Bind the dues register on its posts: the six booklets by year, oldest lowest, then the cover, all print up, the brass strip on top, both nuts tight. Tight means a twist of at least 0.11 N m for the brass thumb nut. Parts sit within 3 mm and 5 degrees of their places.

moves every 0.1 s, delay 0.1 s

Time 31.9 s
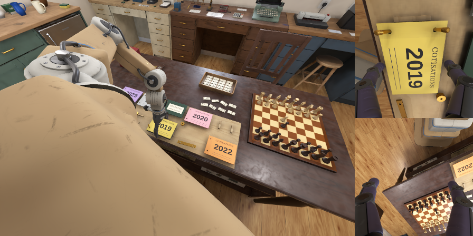C556 R599571230500600500439500579126t500426646i500574647e605497177 L478651337500600500538500592117t500567647i500434648e440548358 E552556

L500494499t500499500
L500486499
L501474499
L502462499
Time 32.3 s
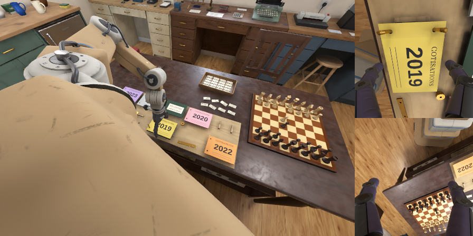C556 R599571230500600500439500579126t500426646i500574647e605497177 L478648337500600501538499592117t500567647i500433647e439546358 E552556

L510461502
L521470506
L534482509e534489509
L545492513e545491509
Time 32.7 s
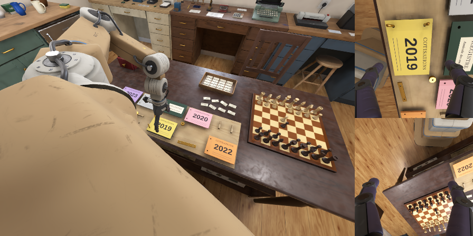C557 R599571231500600500438500579126t500426646i500574647e607497178 L483636338501600501538499593117t500567647i500433647e440541358 E552556

L551499515
L552501515
L552501514
L552500514500499500500
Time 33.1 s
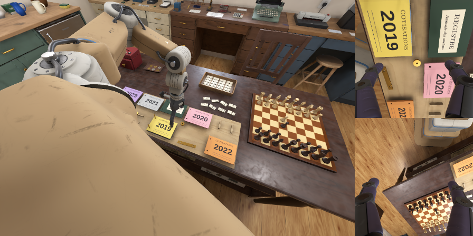C556 R599572230500600500439500579126t500426646i500574647e605497177 L504635345499600500538500592117t500567647i500433647e463540360 E552556

L551501514
L549501514
L540500512
L529499508
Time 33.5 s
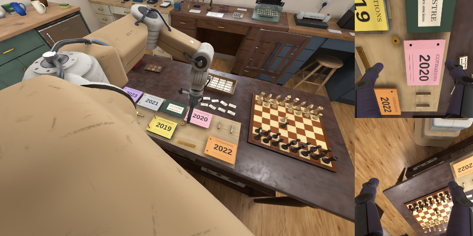C556 R598571230500600500439500579126t500426646i500574647e605497177 L525636351499600499537501593117t500567647i500433647e480541357 E552556

L517499505
L506499502501500499500
hold
hold
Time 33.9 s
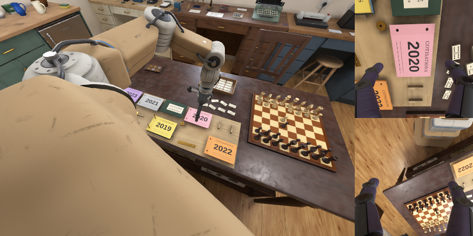C556 R598571230500600500439500579126t500426646i500574647e605497177 L531636353499600500537500593117t500567647i500433647e484541356 E552556

L499499499
hold
L499500499
L499505498
L499513498
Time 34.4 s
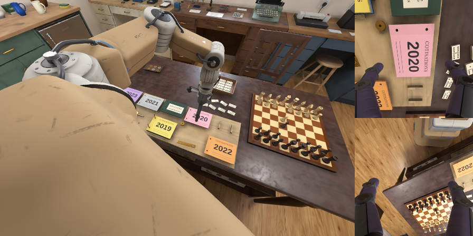C556 R598571230500600500439500579126t500426646i500574647e605497177 L531636353500600500537500593117t500567647i500433647e484541356 E552556

L499520497500501500500
L499523497
L499522498e505511496
L499518498e506509496
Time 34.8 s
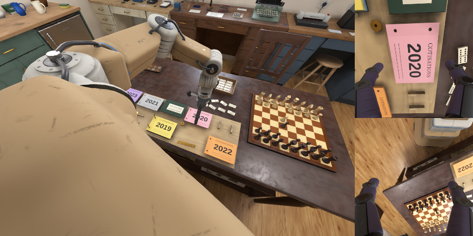C556 R598571230500600500439500579126t500426646i500574647e605497177 L531644352499600500538500592117t500567647i500433647e486546355 E552556

L499514499
L499512499501501499500
L498507499
hold
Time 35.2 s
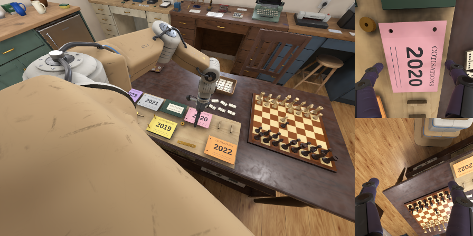C556 R598571230500600500439500579126t500426646i500574647e605497177 L531651352500600500539500592117t500567647i500433647e487549353 E552556

hold
L500499499t500495500i500505500
Lt500489500i500511500
Lt500498500i500503501
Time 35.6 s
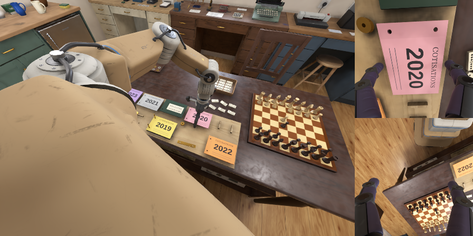C556 R598571230500600500439500579126t500426646i500574647e605497177 L531651352500600500539499592111t500564647i500436647e487550353 E552556

Lt500494501i500510502
Lt500489501i500520502
Lt500483501i500527501
hold
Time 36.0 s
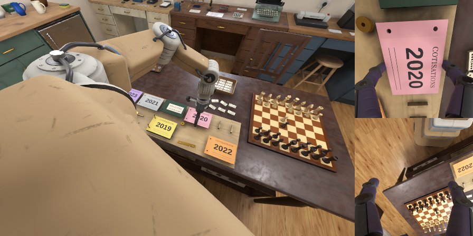C556 R598571230500600500439500579126t500426646i500574647e605497177 L531651352500600501539499592099t500559647i500442648e487550353 E552556

Lt500483500i500526499
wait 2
Li500526500
L499496499
L498489499
L496481498
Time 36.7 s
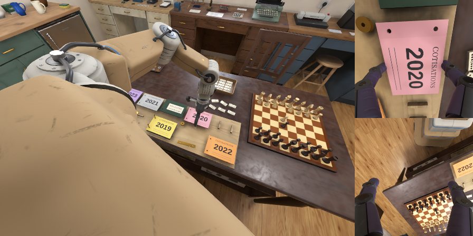C556 R598571230500600500439500579126t500426646i500574647e605497177 L531651352500600501539499592099t500558646i500443647e486549354 E552556

L486472495
L474466492
L463466489
L455472487
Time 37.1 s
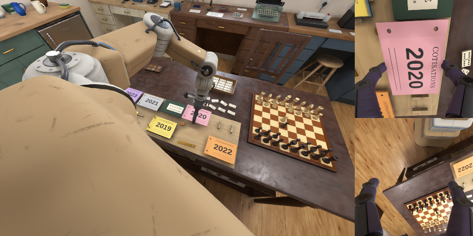C556 R598571230500600500439500579126t500426646i500574647e605497177 L524640350501600501539499592099t500558646i500443647e476542358 E552556

L448484484
L446496483
L443503483e456501502
L444505483e456502499
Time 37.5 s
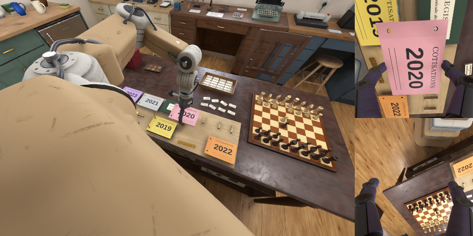C556 R598571230500600500439500579126t500426646i500574647e605497177 L504635344501600501539499592099t500558646i500443647e457540361 E552556

L447505483e457503496
L451504484
L461503488
L473502491
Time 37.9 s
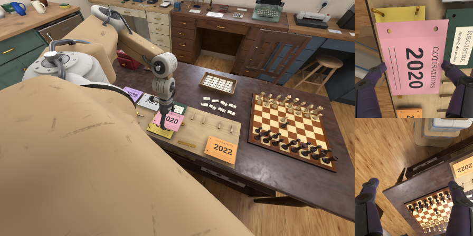C556 R598571230500600500439500579126t500426646i500574647e605497177 L485637339501600501539499592099t500558646i500443647e443541359 E552556

L487501495
L496499497
hold
L500498499
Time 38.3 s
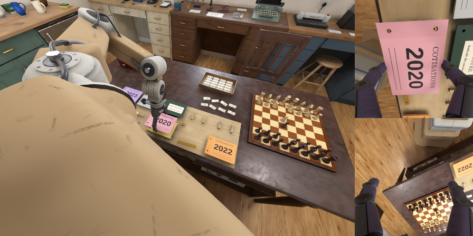C557 R600571231500600500438500579126t500426646i500574647e607497178 L479638336500600501539499592099t500558646i500443647e437542357 E552556

hold
L499499499
L500500499
L500502499
L500503499
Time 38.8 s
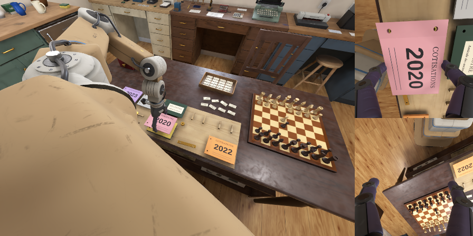C556 R599571230500600500439500579126t500426646i500574647e606497177 L478639337500600501539499592099t500558646i500443647e437542357 E552556

L499505499
L499506499
L500506499
L500505499
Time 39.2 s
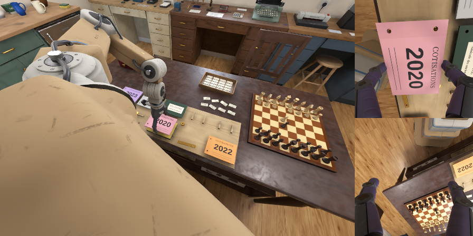C556 R599571230500600500439500579126t500426646i500574647e605497177 L478642337500600500539500592099t500558646i500443647e438544358 E552556

L499503499
hold
hold
hold
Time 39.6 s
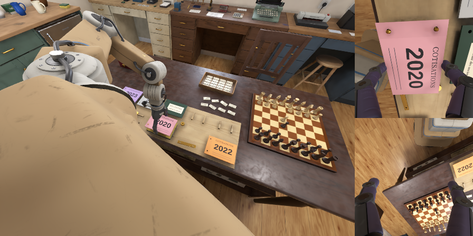C556 R599571230500600500439500579126t500426646i500574647e606497177 L478643337500600500539500592099t500558646i500443647e438544358 E552556

L500505499
L500512498
L500516498
L500514499
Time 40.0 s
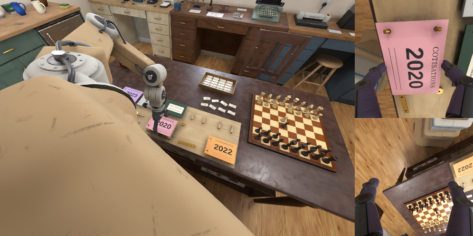C556 R599571230500600500439500579126t500426646i500574647e606497177 L478648337500600500539500592099t500558646i500443647e439546358 E552556

L500509499
hold
hold
hold
Lt500487501i500519501
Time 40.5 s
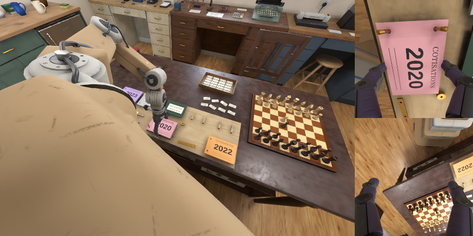C556 R599571230500600500439500579126t500426646i500574647e606497177 L478650337500600500539500592101t500559646i500441647e440547358 E552556

Lt500496501i500507501
Lt500501500i500499500
Lt500503500i500497500
Lt500505500i500495500
Lt500509500i500492500
Lt500506500i500494500
hold
